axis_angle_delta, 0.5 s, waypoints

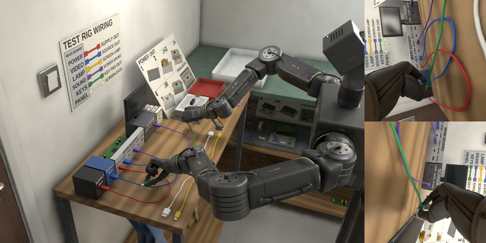R 631 -189 50, 51 -57 -64, 78 62 7, 3, tips 12 28 104, 14 49 106, 6 37 57, -8 34 51, -18 33 46. L 613 231 49, 51 58 -64, -78 62 -7, 2, tips 11 -28 105, 13 -49 106, 5 -37 56, -8 -34 50, -18 -33 45. Base. Camera 183 1037 851, 30 -79 -53, -93 -36 1

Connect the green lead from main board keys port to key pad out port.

right position: 3.6 0.3 3.8; rotation: -0.04 0.02 1.00 24.4; gripper: 0.0; thumb: 0.1 1.1 -0.3; index: 0.1 -1.0 -0.4; middle: 0.0 0.1 -0.3; ring: 0.0 0.1 -0.2; little: 0.0 0.2 -0.3
left position: 4.3 -9.6 3.8; rotation: 0.03 0.02 -1.00 24.3; gripper: 0.0; thumb: 0.2 -1.2 -0.3; index: 0.2 1.2 -0.4; middle: 0.0 -0.1 -0.2; ring: 0.0 -0.2 -0.3; little: 0.0 -0.2 -0.1
base: 0.0 0.0 0.0
